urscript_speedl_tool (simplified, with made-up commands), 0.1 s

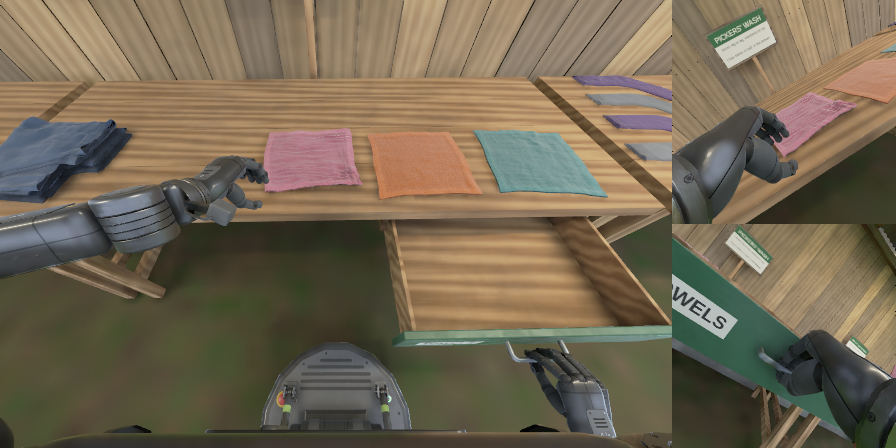R 427 566 32, 1 67 75, -1 -75 67, 0, tips 15 42 123, 21 53 125, 3 52 125, -13 57 122, -28 56 109. L -163 354 325, 29 89 36, -12 41 -90, 38, tips 15 -20 124, 21 -73 125, 4 -73 125, -13 -74 121, -27 -76 109. Base. Head 0 47. Camera 1262, 0 83 56, 100 0 0

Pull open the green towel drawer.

right: speedl(in_tool([0.000, -0.006, -0.007, 0.00, 0.00, 0.00]), a=5)
right: rq_move(255)
right: set_thumb([-0.001, -0.001, 0.010])
right: set_index([0.000, 0.000, 0.000])
right: set_middle([0.000, 0.000, 0.000])
right: set_ring([0.000, 0.000, 0.000])
right: set_little([-0.002, -0.010, -0.009])
left: speedl(in_tool([0.000, 0.000, 0.000, 0.00, 0.00, 0.00]), a=5)
left: rq_move(155)
left: set_thumb([0.000, 0.000, 0.000])
left: set_index([0.000, 0.000, 0.000])
left: set_middle([0.000, 0.000, 0.000])
left: set_ring([0.000, 0.000, 0.000])
left: set_little([0.000, 0.000, 0.000])
set_base([0.000, 0.000, 0.00])
set_head([0.00, 0.00])
